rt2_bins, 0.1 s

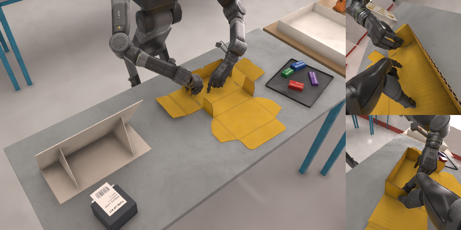R 434 -124 43, -31 0 -95, 0 100 0, 0, tips 16 38 124, 21 49 125, 5 49 125, -13 47 121, -27 48 109. L 469 21 13, 1 -1 -100, -14 99 -1, 74, tips 15 15 121, 15 -104 124, 6 -43 74, -10 -40 66, -21 -39 60. Base. Camera 1360 -866 1117, -56 39 -73, 56 83 1

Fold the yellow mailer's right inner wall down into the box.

0 128 128 128 128 127 128 255 128 128 128 128 128 128 128 128 128 128 128 128 128 128 128 128 128 128 128 128 128 100 128 128 128 128 128 128 128 128 128 128 128 128 128 128 128 128 128 128
